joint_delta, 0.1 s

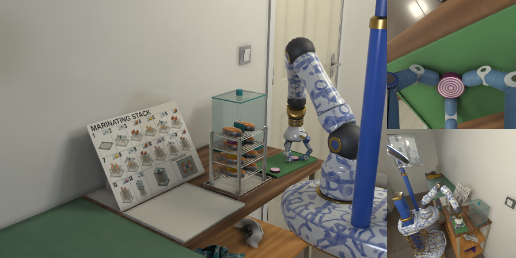R joints 17 40 -31 107 29 42 -95, 396 -295 7, -1 1 -100, 86 50 -1, 35, tips 0 -27 131, 22 12 131, -22 12 131. Torso joints 502. Base. Camera -463 1278 704, 63 -71 -30, -75 -66 -1

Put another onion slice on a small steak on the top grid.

R480468484505479524521485t500502500i498499500m502499499 B500500500
